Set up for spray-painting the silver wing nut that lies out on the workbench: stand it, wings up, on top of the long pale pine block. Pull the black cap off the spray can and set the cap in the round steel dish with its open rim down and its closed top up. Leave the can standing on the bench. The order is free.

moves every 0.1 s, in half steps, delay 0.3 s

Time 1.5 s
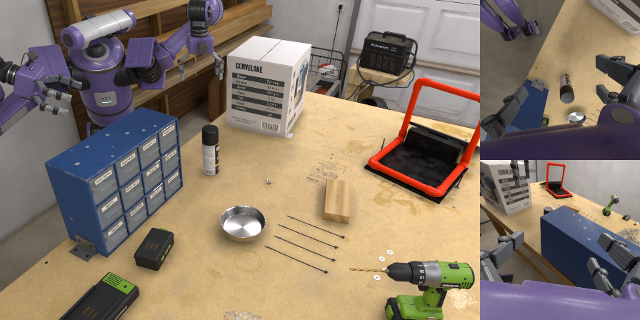C535 R374626522591540509508503400128e275673526 L468636589500600500596500529128e474593671

Re493486538 L500502500500500500500e512462501
Re493484538 Le512462501
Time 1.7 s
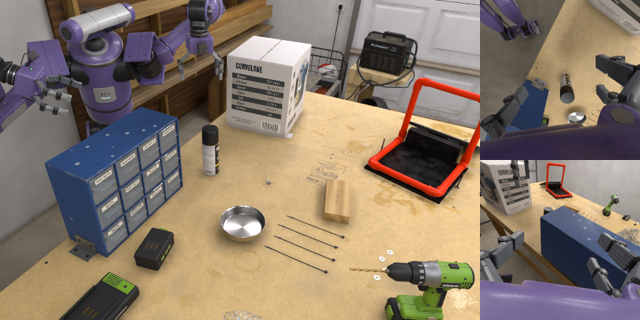C535 R374626522591540509508503400128e274672531 L468636589500600500596500529128e475587672

Re494482540 L500500500e513466501
Re496482541 Le517470499
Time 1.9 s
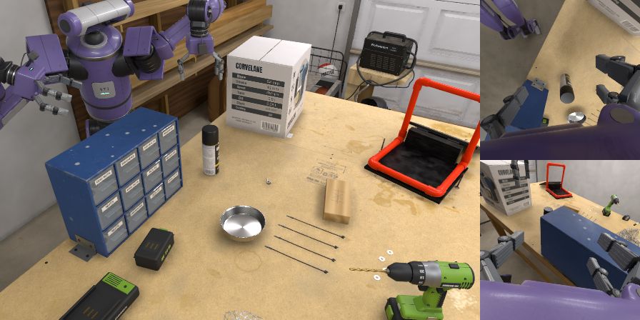C535 R374626523591540509508503400128e273671533 L468636589500600500596500529128e476585672

Re498480540 Le517474499
R500500500e498482536 L500500500e517480499
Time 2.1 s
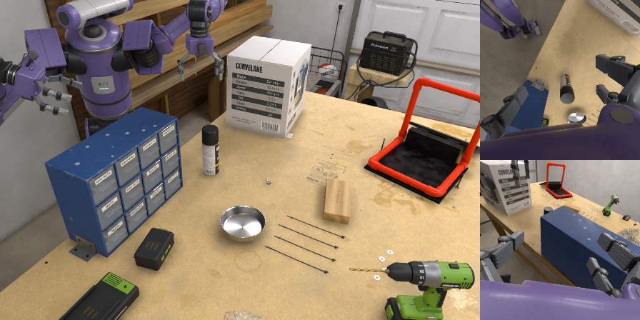C535 R374626523591540509508503400128e272670537 L468637589500600501596500529128e477581672

Re498482529 Le514488498
Re498484525 L500498500e513492499
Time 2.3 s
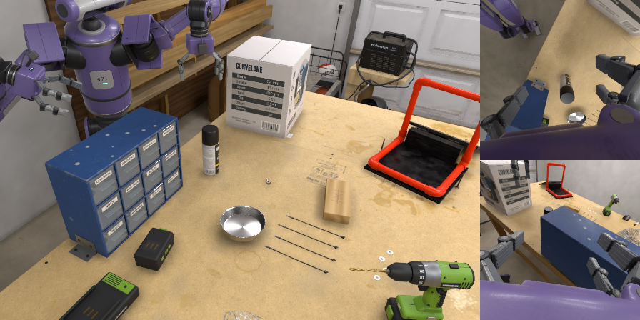C535 R374626522591540509508503400128e272668542 L468636589500600501596500529128e479578672

R500498500e500486520 L500498500e509494500
R500496500e501488513 L500496500e505496502
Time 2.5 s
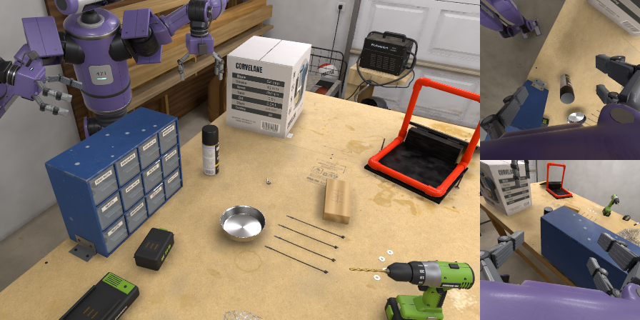C535 R374626523591540509508503400128e272666546 L468636589500600501596500529128e481576672

Re500492509 Le503498503
hold
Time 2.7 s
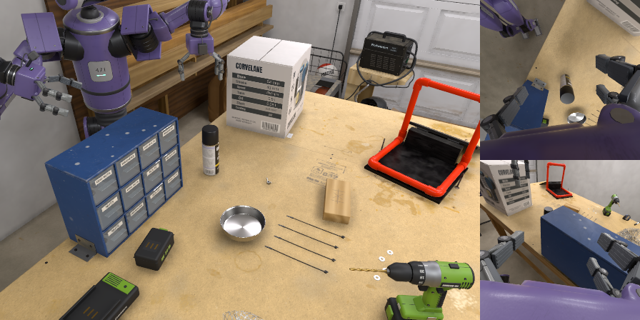C535 R374626522591540509508503400128e272665549 L468637589500600501596500529128e482575672

hold
hold
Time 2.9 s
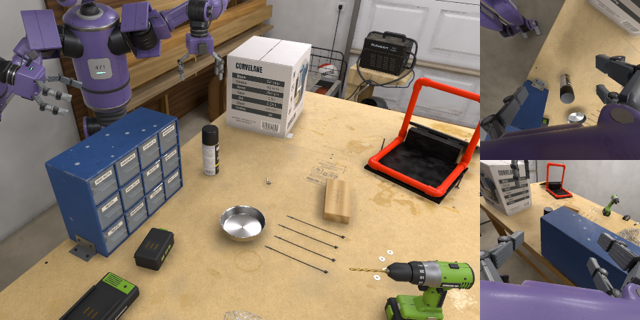C535 R375626522591540509508503400128e272663551 L468636589500600500596500529128e483574672

hold
hold
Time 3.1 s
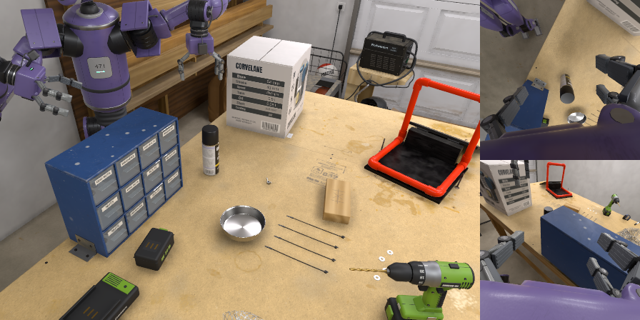C535 R375626522591540509508503400128e272663552 L468636589500600500596500529128e484574672

R508514514503498501468 L496510480502508495468
R519534529505496502500 L490524457504518489500
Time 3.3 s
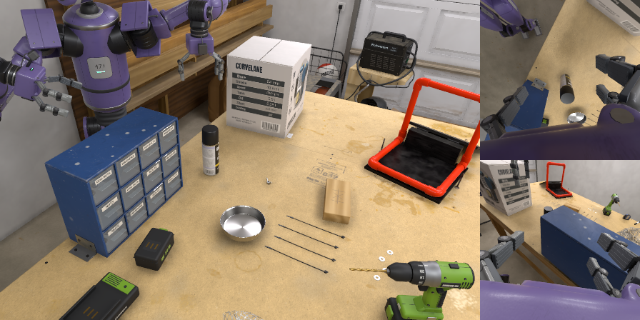C535 R375627522591540509508504400128e272663551 L468636589500600500596500529128e484574671

R529552535508496503500 L488536438506526484500
R533558540508494503500 L488540433507530482500
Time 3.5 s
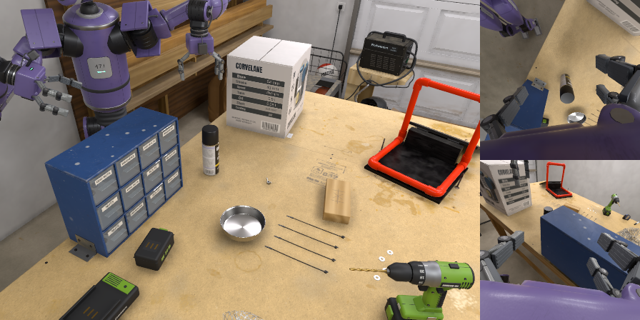C535 R375626522591540509508503400128e272663551 L468636589500600500596500529128e483574672

R534560546508494503500 L487540436507530482500
R532560549508494503500 L489536441507530482500
